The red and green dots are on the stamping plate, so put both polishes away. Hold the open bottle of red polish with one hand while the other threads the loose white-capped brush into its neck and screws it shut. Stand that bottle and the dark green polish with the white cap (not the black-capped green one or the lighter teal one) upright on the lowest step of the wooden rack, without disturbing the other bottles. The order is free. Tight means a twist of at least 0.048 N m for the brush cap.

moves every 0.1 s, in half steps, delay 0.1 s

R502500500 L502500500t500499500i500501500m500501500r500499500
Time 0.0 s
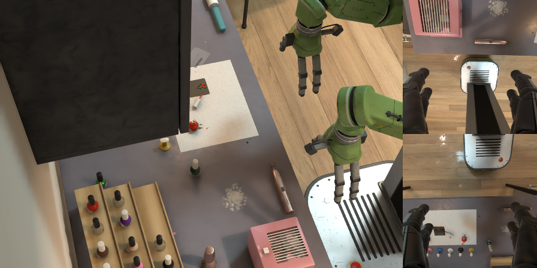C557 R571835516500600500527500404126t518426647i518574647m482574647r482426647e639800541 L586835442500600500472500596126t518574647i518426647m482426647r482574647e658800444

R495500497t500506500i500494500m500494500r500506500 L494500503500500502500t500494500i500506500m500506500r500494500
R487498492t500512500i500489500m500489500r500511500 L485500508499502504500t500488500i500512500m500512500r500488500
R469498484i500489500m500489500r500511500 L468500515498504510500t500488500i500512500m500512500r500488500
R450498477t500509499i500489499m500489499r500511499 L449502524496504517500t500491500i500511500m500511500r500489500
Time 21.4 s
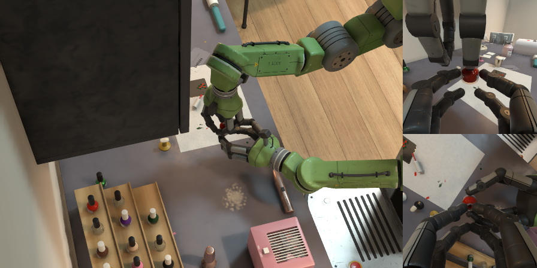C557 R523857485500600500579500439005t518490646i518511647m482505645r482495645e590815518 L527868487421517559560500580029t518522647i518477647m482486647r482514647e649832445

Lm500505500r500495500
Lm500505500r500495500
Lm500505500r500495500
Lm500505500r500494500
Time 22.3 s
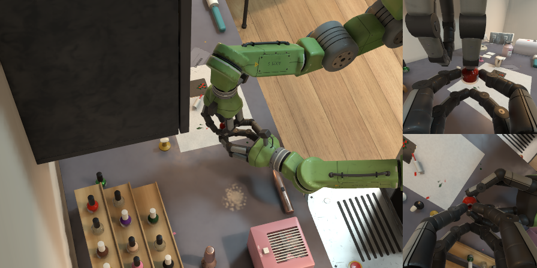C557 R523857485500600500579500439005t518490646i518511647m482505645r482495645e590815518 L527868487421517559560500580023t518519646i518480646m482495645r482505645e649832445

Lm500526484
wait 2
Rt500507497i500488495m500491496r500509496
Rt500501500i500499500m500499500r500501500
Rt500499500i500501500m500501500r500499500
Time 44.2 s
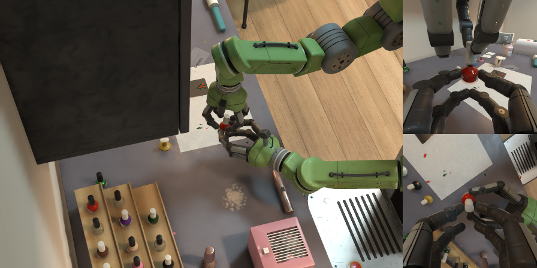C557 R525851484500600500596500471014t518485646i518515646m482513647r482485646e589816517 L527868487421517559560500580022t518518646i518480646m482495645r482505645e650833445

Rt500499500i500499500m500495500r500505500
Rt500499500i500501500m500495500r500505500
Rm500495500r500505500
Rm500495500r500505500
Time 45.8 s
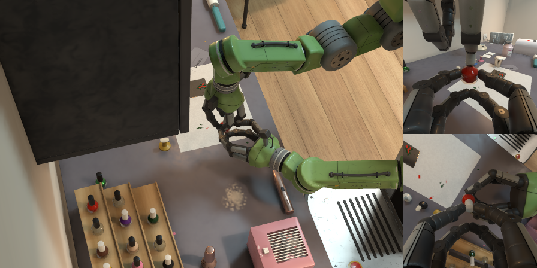C557 R522851486500600500563500422009t518487646i518513646m482504646r482494646e588813517 L527868487421517559560500580022t518518646i518480646m482495645r482505645e650833445

R495500517500612500500
R498500516500614500500
R503500518500614502500
R505498517500614502500
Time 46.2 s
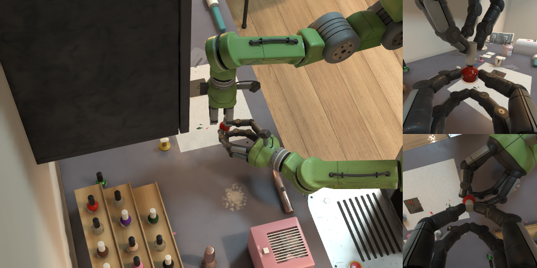C557 R521851489500600500486500401009t518487646i518513646m482504646r482494646e590808520 L527868487421517559560500580022t518518646i518480646m482495645r482505645e650833445

R509498517500612500500
R513498516500614500500e511488508
R516500514500614500500e511500508
R518500509500614500500e511508506
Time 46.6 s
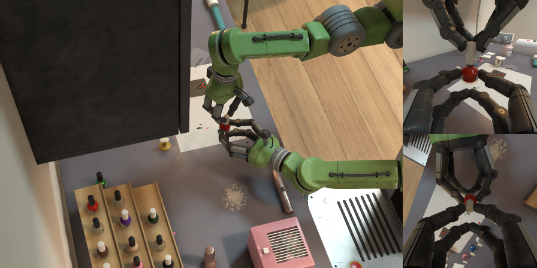C557 R523851492500600500418500443009t518487646i518512646m482504646r482494646e593806522 L527868487421517559560500580022t518518646i518480646m482495645r482505645e650833445

R517498505500614500500e511506504
R518500501500612498500e509510503
R520498497500614498500e508510501
R519500495500614500500e508512499 Le498500500
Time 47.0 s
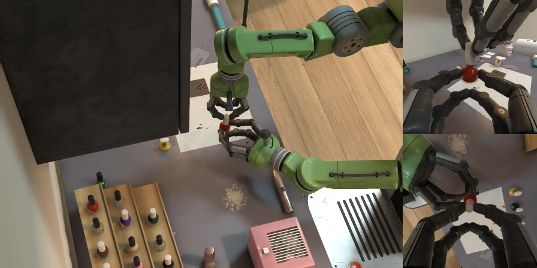C557 R527852493500600500402500521009t518487646i518512646m482504646r482494646e596808523 L527868487421517559560500580022t518518646i518480646m482495645r482505645e650833445

R517498493500614500500e508506499
R517500489500612500500e506502497
R512500488500604500500e503496495
R510500488500592500500e503492495
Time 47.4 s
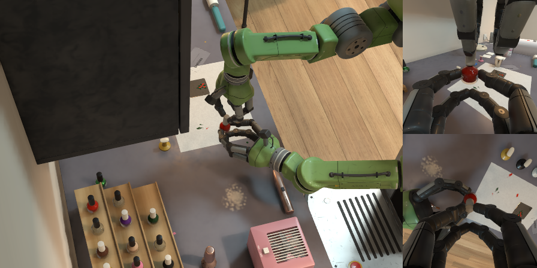C557 R530852491500600500447499585009t518487646i518512646m482504646r482494646e598808522 L527868487421517559560500580022t518518646i518480646m482495645r482505645e650833445

R507498491500568500500e502492498
R505498493500542500500e498498498
R504500497500520500500
hold
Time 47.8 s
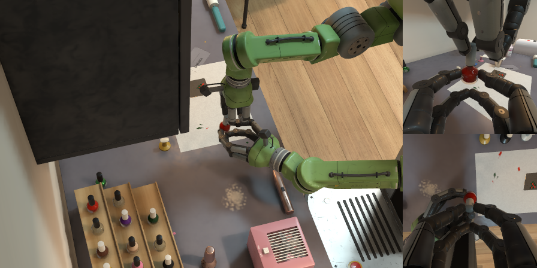C557 R530852490500600501479499598009t518487646i518512646m482504646r482494646e598808522 L527868487421517559560500580022t518518646i518480646m482495645r482505645e650833445

hold
Ri500478489m500477486r500523487
Rt500508497i500489496m500488495r500511495
Rt500499500i500499500m500499500r500500501
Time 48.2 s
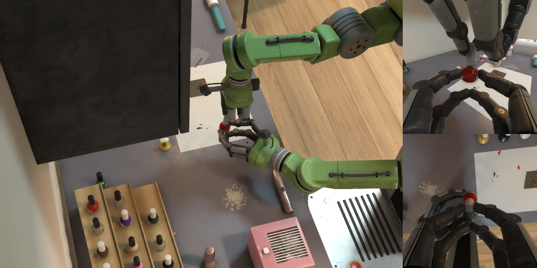C557 R530852490500600501480499598009t518487646i518512646m482504646r482494646e598808522 L527868487421517559560500580022t518518646i518480646m482495645r482505645e650833445

Ri500501500m500501500r500499500
Rt500499500i500502500m500501500r500499500
Rt500499500i500502500m500502499r500498499
Rt500497499i500503499m500503499r500497499
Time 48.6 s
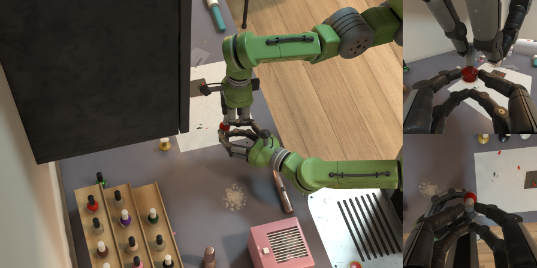C557 R530852490500600501480499598014t518485647i518515646m482507647r482492646e598808522 L527868487421517559560500580022t518518646i518480646m482495645r482505645e650833445

Rt500493500i500508500m500512500r500489500
Rt500494500m500513501
Rt500498500i500505501
Ri500500501m500505500
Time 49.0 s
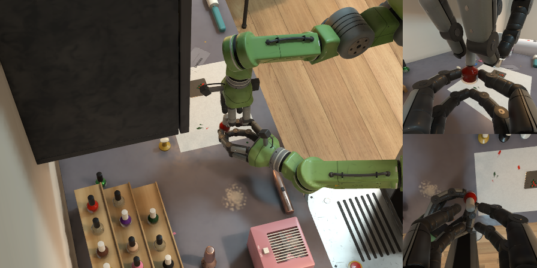C557 R530852490500600501480499598027t518479647i518522646m482518647r482482646e598808522 L527868487421517559560500580022t518518646i518480646m482495645r482505645e650833445

R500498502500490500500r500498500
R501498504500476500500i500498500
R499498508498452500500
R498498510500424500500
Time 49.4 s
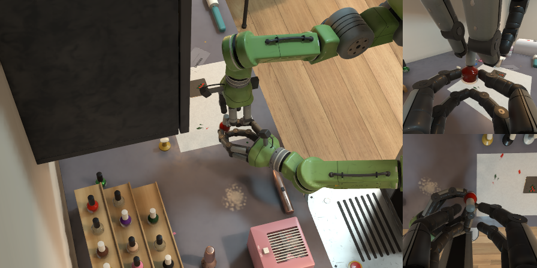C557 R530852490500600500462500593025t518480646i518520647m482519647r482480646e598808522 L527868487421517559560500580022t518518646i518480646m482495645r482505645e650833445

R494498513500402500500e486522500 Le498498500
R490498512500390500500e486516500
R487500510500384500500
R485498506500382500500e486496498
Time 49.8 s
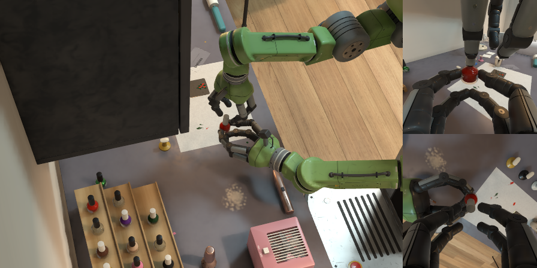C557 R528852492500600500414500550024t518480646i518520646m482520647r482480646e596811522 L527868487421517559560500580022t518518646i518480646m482495645r482505645e650832445

R484500504500382500500e486490498
R484498500500382500500e485488496
R485498496500382500500e485492494
R487498492500380500500e485496492
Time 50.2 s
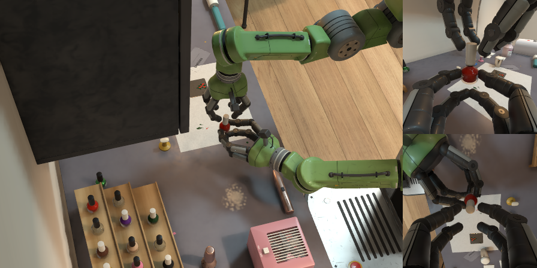C557 R524852493500600500409500458024t518480646i518520646m482520647r482480646e592810522 L527868487421517559560500580022t518518646i518480646m482495645r482505645e649832445

R488498488500380500500e487500492
R492500485500380500500e488500490
R493498483498380500500e493498491
R499498482498382500500e495500491
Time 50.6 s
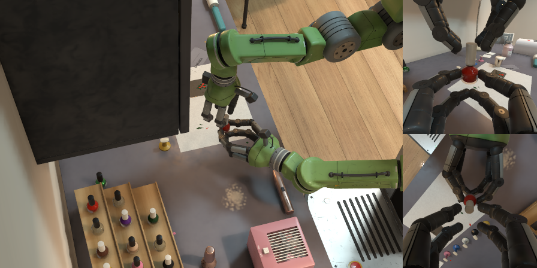C557 R522852490500600500474500404024t518480646i518520646m482520647r482480646e590809520 L527868487421517559560500580022t518518646i518480646m482495645r482505645e650832445

R502496484500382502500e497502490
R505498483500380502500e501502492
R510498484500380500500e503500493
R514498486500382500500e505502493
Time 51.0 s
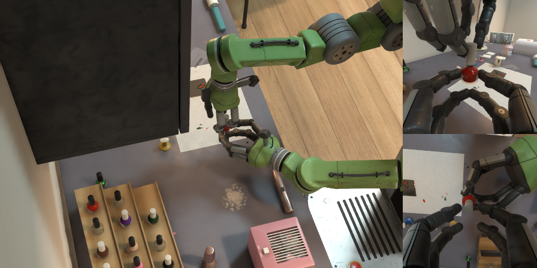C557 R522852486500600500556500417024t518480646i518520646m482520647r482480646e590809518 L527868487421517559560500580022t518518646i518480646m482495645r482505645e650832445

R515498490500382500500e508502497
R517500491500382500500e510502498
R519500495500382500500e510500500
R520498499500382500500e512500502
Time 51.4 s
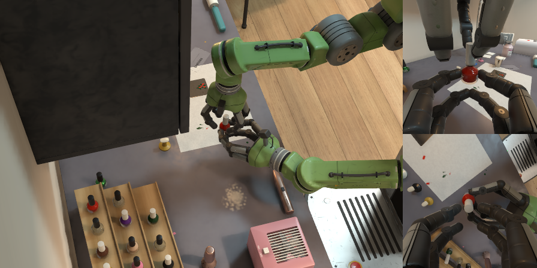C557 R525852484500600500599500488024t518480646i518520646m482520647r482480646e592810518 L527868487421517559560500580022t518518646i518480646m482495645r482505645e650832445

R521498503500380500500e513500504
R519498507500380500500e513502506
R518500509500386500500e511506506
R512498512500396500500
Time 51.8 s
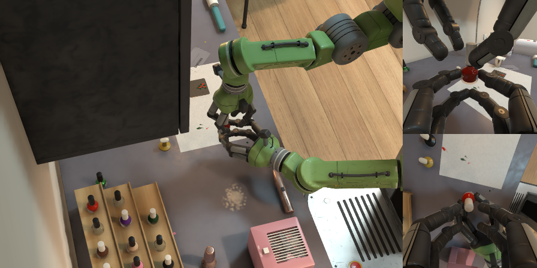C557 R529852485500600500575500567024t518480646i518520646m482520647r482480646e595810519 L527868487421517559560500580022t518518646i518480646m482495645r482505645e649832445

R510500511500416500500
R507500507500442500500
R505500505500468500500
R503498504500486500500
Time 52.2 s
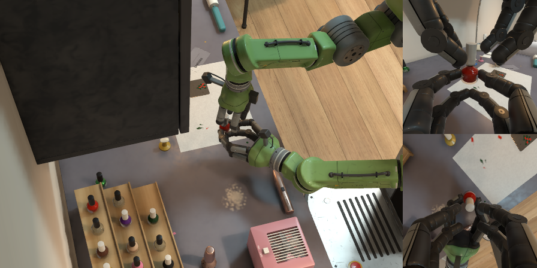C557 R530852487500600500537500593024t518480646i518520646m482520647r482480646e596813520 L527868487421517559560500580022t518518646i518480646m482495645r482505645e649832445

hold
R502498500
hold
hold
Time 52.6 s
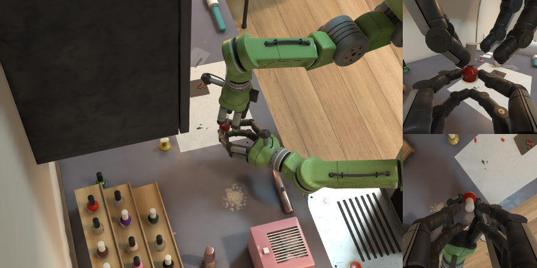C557 R530852487500600500536500593024t518480646i518520646m482520647r482480646e596813520 L527868487421517559560500580022t518518646i518480646m482495645r482505645e649832445

R502500500m500499500
R502502502t500504500i500495500m500495500r500505500
hold
Rt500504500m500495500
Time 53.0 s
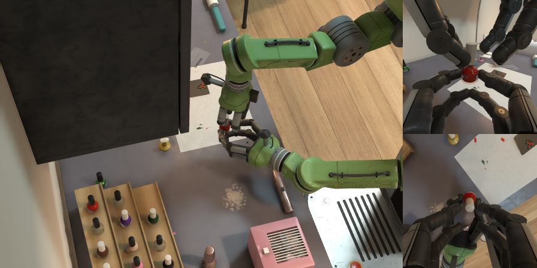C557 R530852487500600500536500593019t518483646i518517646m482516647r482483646e596813520 L527868487421517559560500580022t518518646i518480646m482495645r482505645e649832445

R502498500t500504500i500495500m500495500r500505500
Rt500504500i500495500m500495500r500505500
Rt500504500i500495500m500495500
Rt500499500i500500499m500495500r500505500
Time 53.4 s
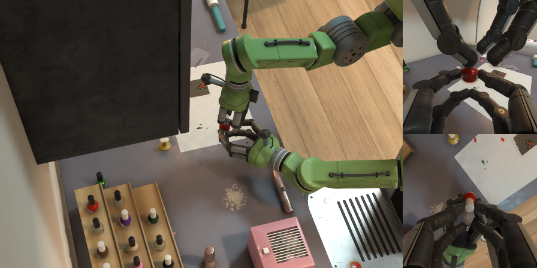C557 R530852487500600500536500593012t518486647i518514647m482511647r482488647e596813520 L527868487421517559560500580022t518518646i518480646m482495645r482505645e649832445

Ri500500499m500495500r500505500
Rm500495500r500505500
Rm500496500r500505500
Rt500505498i500493498m500494497r500506497
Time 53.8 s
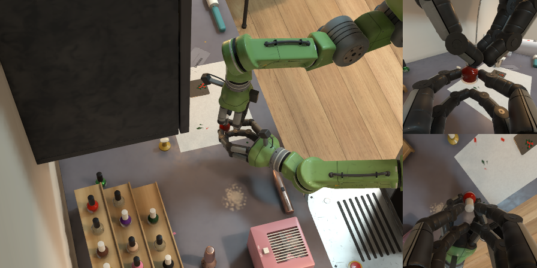C557 R530852487500600500536500593014t518485647i518515646m482507647r482492647e596813520 L527868487421517559560500580022t518518646i518480646m482495645r482505645e649832445

Rt500513495i500483493m500483491r500516491
Rt500519491i500473486m500474483r500525484
Rt500516493i500476488m500477486r500522487
R500498500500510500500t501516493i500475488m500476486r500523487
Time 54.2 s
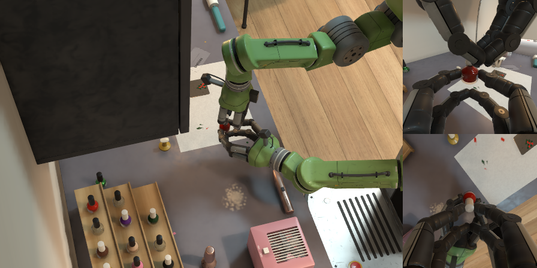C557 R530852487500600500536500593009t518488646i518512646m482505645r482495645e596813520 L527868487421517559560500580022t518518646i518480646m482495645r482505645e649832445

R499498496500524500500
R497498492500548500500t500517492
R495498491500574500500t500514494i500480490m500480489r500519490 Li501529487
R490498489500596500500t500512495i500482492m500483491r500517492
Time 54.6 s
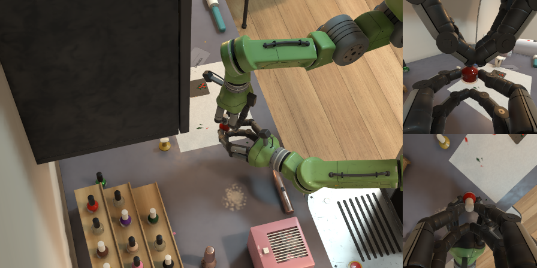C557 R529852486501600500565500576009t518488646i518512646m482505645r482495645e595811519 L527868487421517559560500580022t518518646i518480646m482495645r482505645e649832445

R488498490500608500500t500514494i500479490m500480489r500519490
R485498494500614502500t500516493i500477488m500477487r500522488
R483500496500618502500t500518491i500474486m500475485r500525485
R482498501500618500500t500519491i500473485m500474484r500526484e485484496
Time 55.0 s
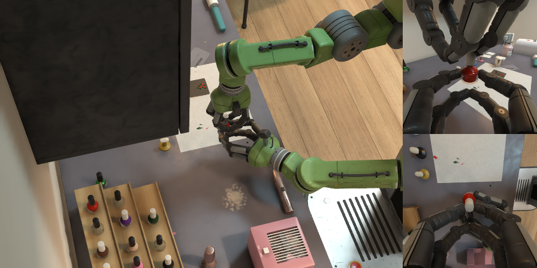C557 R526852484500600500600500506008t518488646i518512646m482504645r482494645e593805518 L527868487421517559560500580022t518518646i518480646m482495645r482505645e649832445

R484498504500618500500e484490498
R485498510500618500500e486498500
R488498512500618500500e490496502
R490500516500618500500e492498503
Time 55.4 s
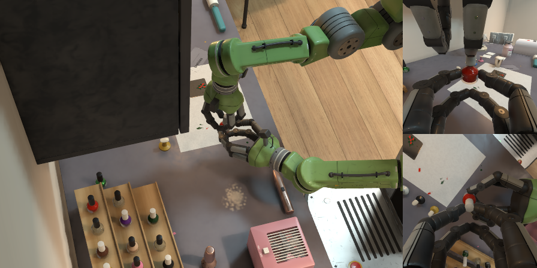C557 R522852486500600500570499428008t518488646i518512646m482504645r482495645e591804518 L527868487421517559560500580022t518518646i518480646m482495645r482505645e650832445

R493498517500618500500e495500505
R497498519500618500500e497504507
R501498520500616500500e501502508
R505498519500618500500e503504508
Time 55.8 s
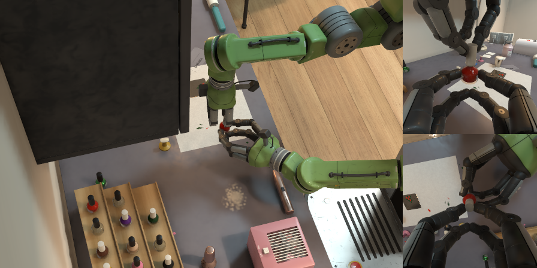C557 R521852489500600500492500400008t518488646i518512646m482504645r482495645e590804520 L527868487421517559560500580022t518518646i518480646m482495645r482505645e650832445

R509500519500618500500e507504509
R513500516500618500500e509506507
R516498514500618500500e511504506
R518498511500616498500e511508506
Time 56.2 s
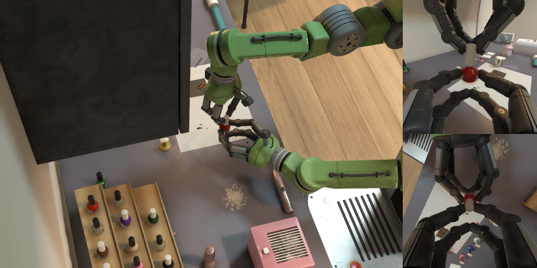C557 R523853493499600500420499440008t518488646i518512646m482504645r482495645e593806522 L527868487421517559560500580022t518518646i518480646m482495645r482505645e650832445

R519498507500618500500e511510504
R521500503500618500500e510514502 Lt500481492i501529487e498500500
R522498499500618500500 Li501529487
R519498495500612498500 Li501529486
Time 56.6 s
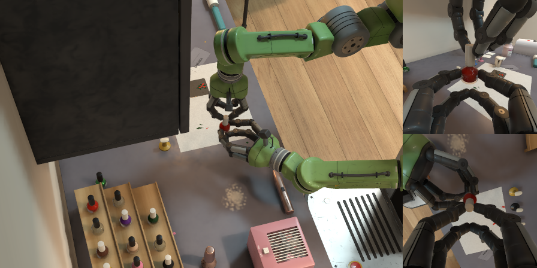C557 R526853494499600500402499521008t518488646i518512646m482504645r482495645e596807523 L527868487421517559560500580022t518518646i518480646m482495645r482505645e650832445

R517498493500604498500
R513498492500584500500
R509500495500558500500 Li501529486
R506500497500532500500t501515493i500477489m500478488r500522488 Li501529486
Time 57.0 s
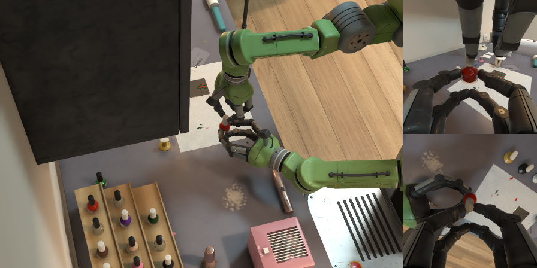C557 R529853492500600500432500573008t517488646i518512646m482504645r482495645e598805523 L527868487421517559560500580022t518518646i518480646m482495645r482505645e649832445

Rt501509496i500485494m500486493r500514493 Li501529486
Rt501508496i500487494m500487493r500512494 Li501529486
Rt501511496i500484493m500484492r500515493 Li501529486
R502498500t501514494i500480491m500480489r500519490 Li501529486
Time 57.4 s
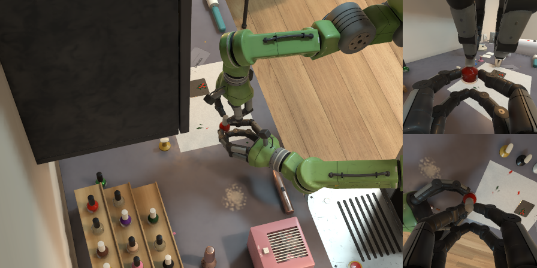C557 R529853492500600500436500577009t518487646i518512646m482505646r482494645e598805523 L527868487421517559560500580022t518518646i518480646m482495645r482505645e649832445

Rt501515493i499478490m500478488r500521489 Li501529486
Rt501517492i499476488m500476486r500524487 Li501529486
Rt501513494i500482491m500482490r500518490 Li501529486
Rt500504499i500495498m500495498r500505498 Li501529486
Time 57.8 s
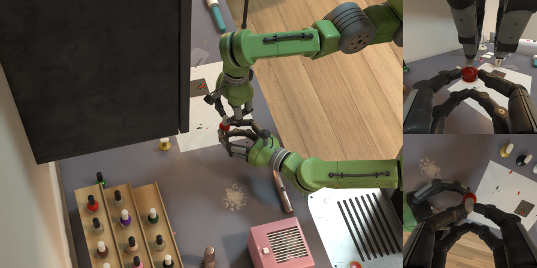C557 R529853492500600500436500577008t518488646i518512646m482505646r482494645e598805523 L527868487421517559560500580022t518518646i518480646m482495645r482505645e649832445

Rt500499500i500501500m500501500r500499500 Li501529486
Rt500498500i500501500m500501500r500498500 Li501529486
Rt500498500i500502500m500502500r500498500 Li502529486
Rt500498500i500502500m500502500r500498500 Li502529486
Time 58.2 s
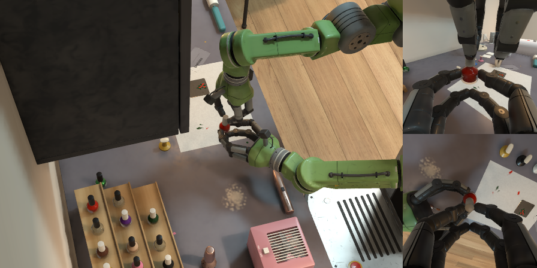C557 R529853492500600500436500577013t518485646i518514646m482507646r482492646e598805523 L527868487421517559560500580022t518518646i518480646m482495645r482505645e649832445

Rt500495500i500505500m500507500r500493500 Li502529486
Ri500505500m500510500r500492500 Li502529486
Rt501498500i500503500r500492500 Li502529486
Rt501501500i500500501 Li502529486
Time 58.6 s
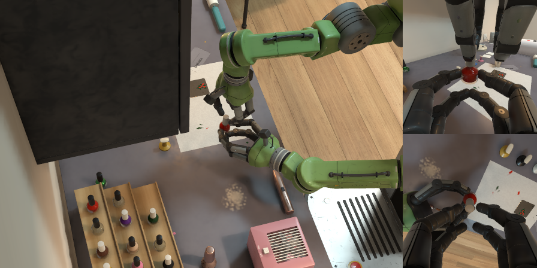C557 R529853492500600500436500577022t518481646i518519646m482515646r482485646e598805523 L527868487421517559560500580022t518518646i518480646m482495645r482505645e649832445

Ri500499500e498506498 Li502529486
Ri500499500m500502500 Li502529486
Rr500499501e496510499 Li502529486e498500500
Li502529486
